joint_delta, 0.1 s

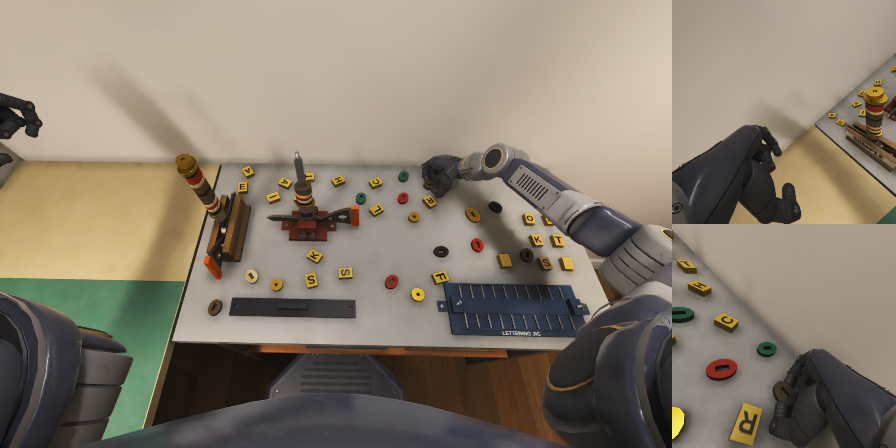R joints 49 63 -97 55 94 -36 -22, 604 -256 756, -7 16 -98, 93 37 0, 13, tips 17 26 106, 17 65 108, 6 44 71, -10 40 63, -21 40 56. L joints 86 73 -47 83 83 -96 -19, 419 499 1079, -1 -9 -100, -98 18 0, 26, tips 16 -19 107, 16 -75 108, 6 -44 74, -10 -40 66, -21 -39 59. Torso joints 570. Base. Head 1 60. Camera 99 2 1414, 50 1 -87, 2 -100 0

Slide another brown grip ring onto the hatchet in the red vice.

R509512499522491494522487t500507497i502490496m500500498r500500498l501501499 L501500500500500500500499t500500501i500500500m500500500r500500500l500500500 B500500500
